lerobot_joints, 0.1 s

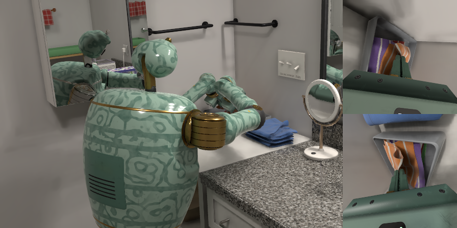R joints 94 1 -68 64 60 -88 8, 741 25 955, 72 10 -69, -68 28 -68, 2. L joints 79 0 -25 61 30 -95 -54, 797 158 948, 72 12 -68, 69 -27 68, 2. Torso joints 206. Base. Camera -906 -966 1508, 73 62 -28, 63 -77 -7
{"right_j1.pos": 94.0, "right_j2.pos": 1.2, "right_j3.pos": -68.1, "right_j4.pos": 63.9, "right_j5.pos": 60.4, "right_j6.pos": -87.5, "right_j7.pos": 8.2, "right_grip.pos": 2, "left_j1.pos": 78.7, "left_j2.pos": 0.4, "left_j3.pos": -24.7, "left_j4.pos": 60.5, "left_j5.pos": 30.1, "left_j6.pos": -94.8, "left_j7.pos": -54.1, "left_grip.pos": 2, "t1.pos": 205.9, "forward.pos": 0.0, "left.pos": 0.0, "turn_left.pos": 0.0}

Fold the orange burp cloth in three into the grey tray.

{"right_j1.pos": 92.9, "right_j2.pos": 1.1, "right_j3.pos": -67.2, "right_j4.pos": 64.7, "right_j5.pos": 63.2, "right_j6.pos": -89.6, "right_j7.pos": 9.4, "right_grip.pos": 0, "left_j1.pos": 77.5, "left_j2.pos": 0.3, "left_j3.pos": -23.7, "left_j4.pos": 61.6, "left_j5.pos": 31.6, "left_j6.pos": -99.3, "left_j7.pos": -54.0, "left_grip.pos": 0, "t1.pos": 205.9, "forward.pos": 0.2, "left.pos": 0.0, "turn_left.pos": 0.0}
